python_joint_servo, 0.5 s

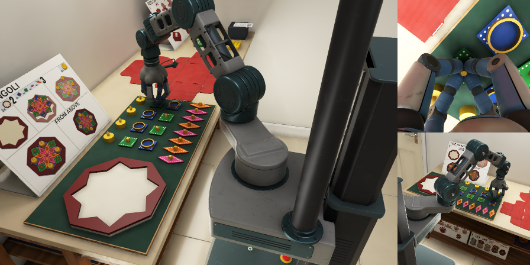R joints 56 -27 36 90 0 54 -121, 535 -349 34, 0 0 -100, -3 100 0, 10, tips 0 -15 157, 15 0 157, 0 15 157, -14 0 157. Torso joints 532. Base. Camera 7 636 665, 27 -76 -59, -95 -31 -4
arm.servo_j([0.973, -0.464, 0.634, 1.565, -0.004, 0.945, -2.106])
arm.gripper.move(0.010)
arm.move_thumb(0.000, -0.015, 0.157)
arm.move_index(0.015, 0.000, 0.157)
arm.move_middle(0.000, 0.015, 0.157)
arm.move_ring(-0.014, 0.000, 0.157)
torso.move(0.532)
base.move(0.000, 0.000, 0.000)

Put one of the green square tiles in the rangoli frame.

arm.servo_j([0.940, -0.540, 0.482, 1.699, 0.006, 0.960, -2.063])
arm.gripper.move(0.000)
arm.move_thumb(0.000, -0.010, 0.155)
arm.move_index(0.007, 0.000, 0.153)
arm.move_middle(0.000, 0.006, 0.153)
arm.move_ring(-0.006, 0.000, 0.153)
